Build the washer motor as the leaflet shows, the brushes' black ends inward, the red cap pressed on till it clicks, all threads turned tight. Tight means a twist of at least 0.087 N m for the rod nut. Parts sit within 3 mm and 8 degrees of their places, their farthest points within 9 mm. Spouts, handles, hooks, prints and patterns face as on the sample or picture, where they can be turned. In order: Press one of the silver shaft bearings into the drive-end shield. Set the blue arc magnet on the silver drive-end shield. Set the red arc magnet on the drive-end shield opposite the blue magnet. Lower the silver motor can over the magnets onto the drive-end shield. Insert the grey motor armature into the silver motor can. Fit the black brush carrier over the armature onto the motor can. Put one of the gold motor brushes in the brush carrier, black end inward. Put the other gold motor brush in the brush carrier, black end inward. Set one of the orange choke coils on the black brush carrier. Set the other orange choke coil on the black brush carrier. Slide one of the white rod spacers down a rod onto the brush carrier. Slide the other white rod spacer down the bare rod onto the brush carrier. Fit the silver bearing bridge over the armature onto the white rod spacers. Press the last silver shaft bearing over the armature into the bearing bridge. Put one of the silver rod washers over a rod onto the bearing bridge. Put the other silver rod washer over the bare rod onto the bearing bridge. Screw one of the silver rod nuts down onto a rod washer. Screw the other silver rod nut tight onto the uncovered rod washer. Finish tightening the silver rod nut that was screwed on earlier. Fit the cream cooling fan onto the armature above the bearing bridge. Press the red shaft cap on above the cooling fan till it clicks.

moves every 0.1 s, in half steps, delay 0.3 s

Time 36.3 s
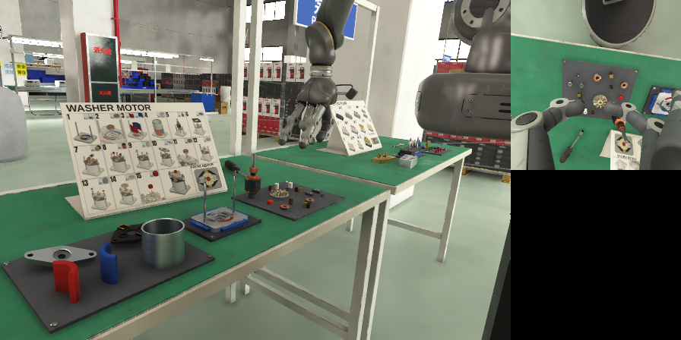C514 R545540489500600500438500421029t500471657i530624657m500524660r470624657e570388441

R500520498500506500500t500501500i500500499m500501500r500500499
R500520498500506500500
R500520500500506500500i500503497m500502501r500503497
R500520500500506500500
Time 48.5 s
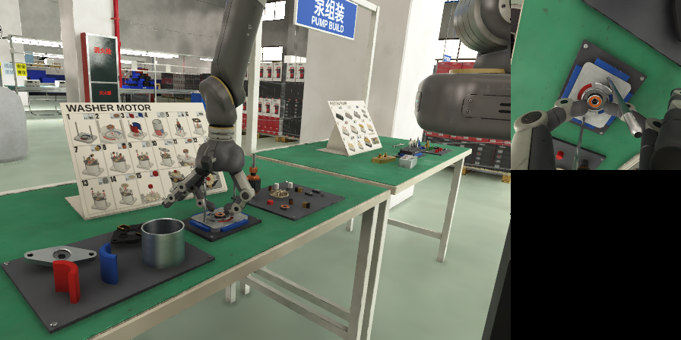C514 R483577445500600500404500529022t500477658i530624657m500522660r470622659e516420416

Rt500500499i500499501m500497499
Rt500506496i500494505m500488494r500500499
Rt500501499i500499501m500497499r500503497
Rt500506497i500495504m500492496r500501499
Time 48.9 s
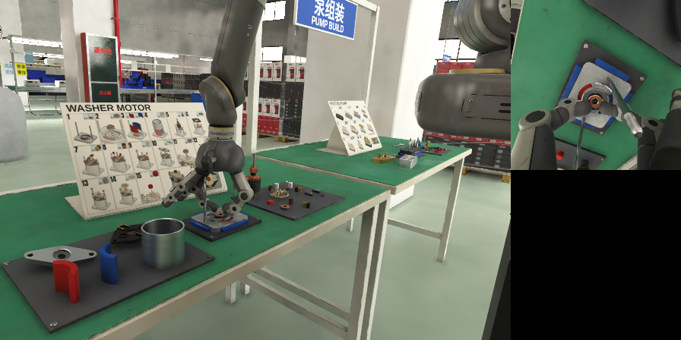C514 R483577445500600500404500529010t500482658i530625657m500515660r470621660e516420416

Rt500499502i500503497m500506504
R500504500r500503497
R500510500r500505496
R500512500m500503501r500508493
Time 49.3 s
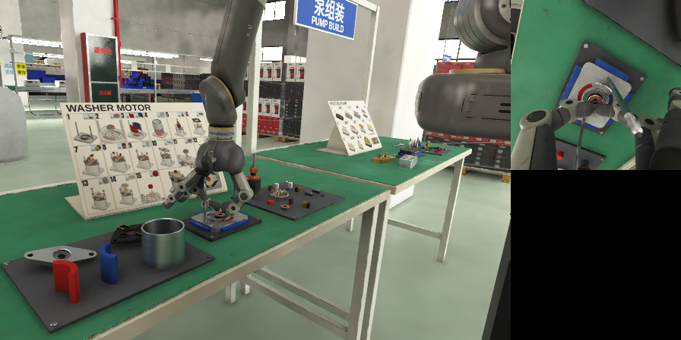C514 R483577445500600500404500529000t500485656i530621660m500508657r470619662e516420416

R500512500r500507494
R500514500
R500518500m500501501
R500522500
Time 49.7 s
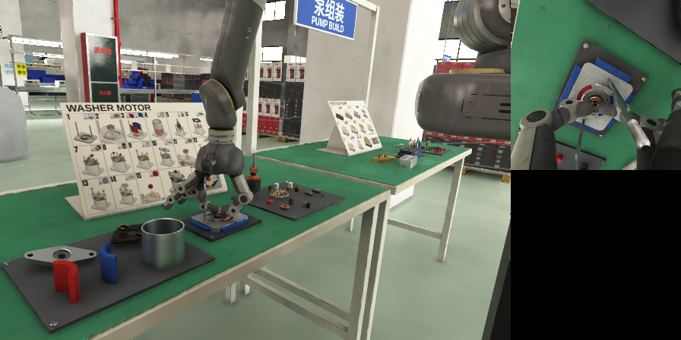C514 R483579445500600500404500529007t500484657i530624657m500514660r470622659e515421416

R500526500t500500501i500499501m500499501r500499500
R500524500t500503500i500496504m500495499r500496503
R500524500t500506499i500493506m500489496r500494505
Rt500510496i500493506m500483492r500492506
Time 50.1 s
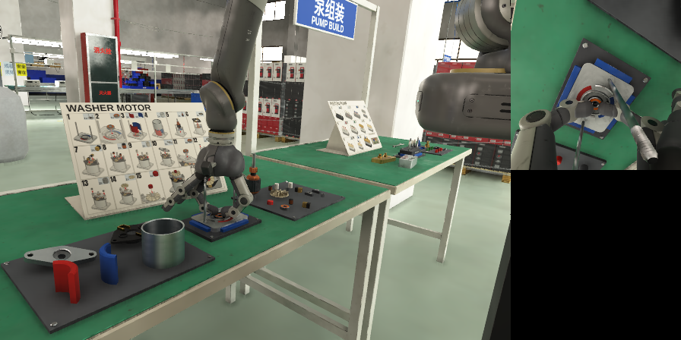C514 R483580445500600500404500529006t500484655i530625657m500514658r470625657e515422417

Rt500511497i500492506m500484493r500492506
Rt500507500i500492506m500492497r500492506
R494512502t500504502i500492506m500498501r500492505
R494502502t500501504i500492505m500501503r500492505
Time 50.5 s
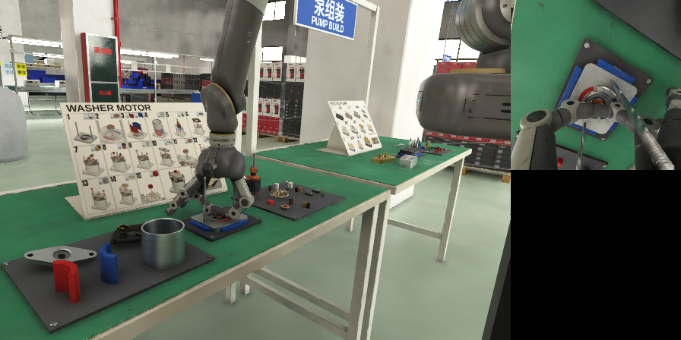C514 R484581445500600500404500529000t500487652i530618662m500505653r470617663e514423417

R494498502t500500504i500496502m500503503r500496503
R496500500t500496503i500505496m500507503r500506496
R498502500t500491503i500514490m500512503r500514490
Rt500490503i500513490m500513503r500515489
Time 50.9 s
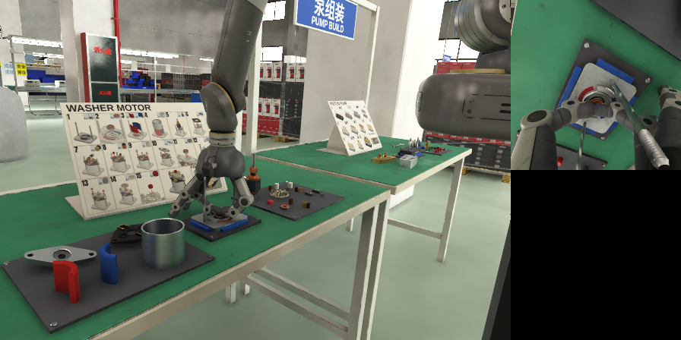C514 R483580445500600500404500529000t500487654i530609669m500506656r470608669e515422417

Rt500490503i500510492m500513503
R500504500t500491503i500506495m500510503r500505496
Rt500492503m500509503
Rt500492503
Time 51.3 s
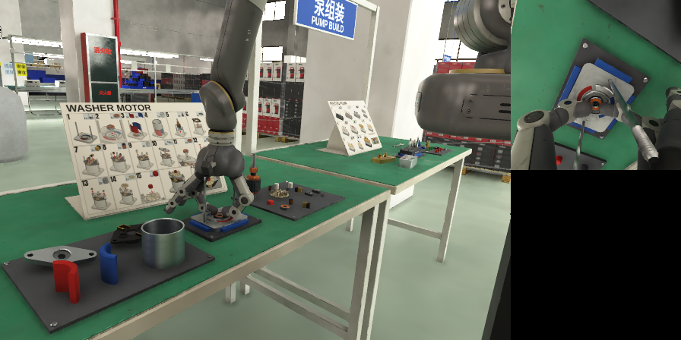C514 R483580445500600500404500529012t500481656i530620661m500516658r470622659e515422417

Rm500507503
Rt500495503m500505503
R502504500t500499502m500503502
R502498500t500505499i500496503m500495498r500498501
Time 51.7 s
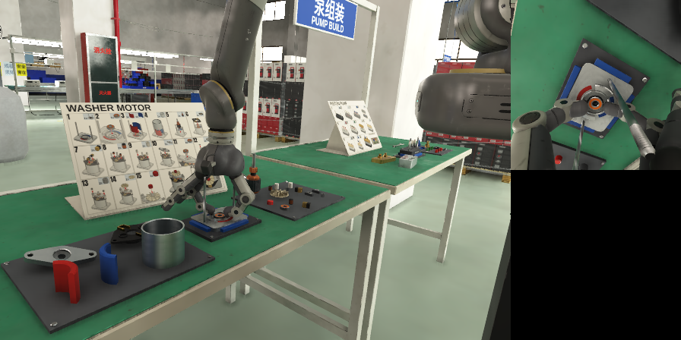C514 R483579445500600500404500529024t500475657i530625657m500523659r470624657e515421417

R500490500t500511496i500493506m500487494r500495504
R500480500t500515494i500493506m500480490r500492507
R500472500t500511495i500492506m500485493r500493506
R500470500t500494503i500505496m500508505r500509492
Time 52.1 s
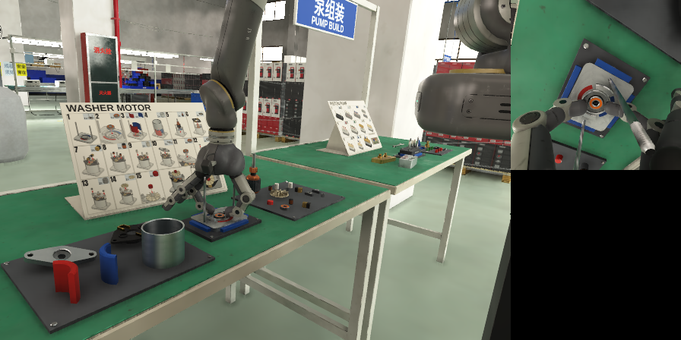C514 R483579445500600500404500529024t500475658i530623658m500523659r470622659e515421416

R500472500i500507494r500510492
R500476500e505484484
R500486500e501492486
Re502498496
